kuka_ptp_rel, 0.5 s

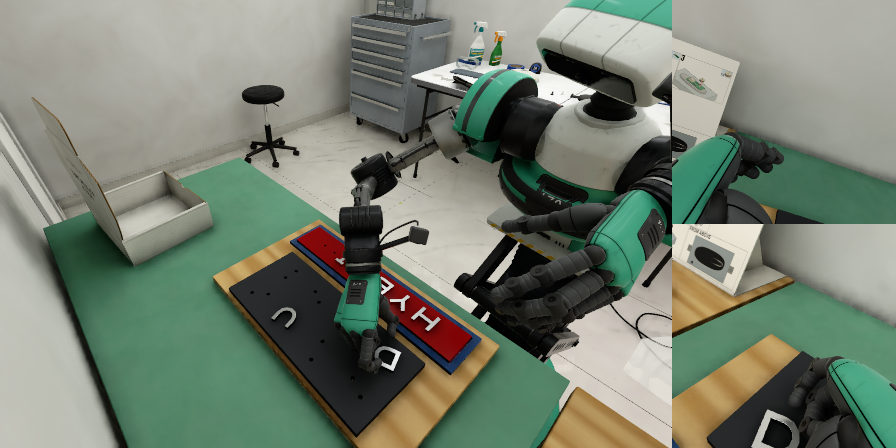R joints 56 33 -46 102 64 -66 31, 531 -9 46, -20 40 -90, 89 45 0, 29, tips 16 16 107, 17 77 108, 6 44 74, -10 40 66, -21 39 60. L joints 73 53 -33 138 -126 89 -63, 471 92 305, 40 -71 -58, -86 -51 4, 96, tips 15 12 123, 21 -106 124, 4 -106 125, -13 -107 122, -28 -104 102. Torso joints 218. Camera 786 207 573, -46 -64 -62, -81 59 -1

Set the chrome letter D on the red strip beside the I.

R: PTP_REL {A1 -1.07, A2 -0.83, A3 -0.87, A4 -1.33, A5 -1.19, A6 1.66, A7 -0.71}
R: GRIP(29.3)
